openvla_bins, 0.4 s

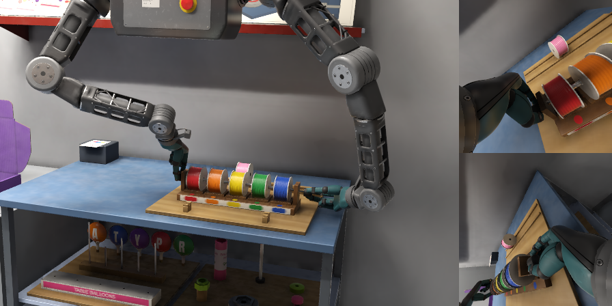R 242 117 1612, -95 -10 29, 24 35 91, 17, tips 15 31 124, 24 63 125, 5 64 125, -10 43 56. L -161 71 1733, -3 97 22, -29 21 -93, 10, tips 15 -28 124, 16 -62 125, 7 -45 63, -10 -43 55. Base. Camera 544, 3 -97 -23

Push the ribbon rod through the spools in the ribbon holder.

121 127 131 128 128 128 7 128 128 128 128 128 128 128 128 128 128 128 128 128 128 128 128 128 128 0 128 128 128 128 128 128 128 128 128 128 128 128 128 128 128
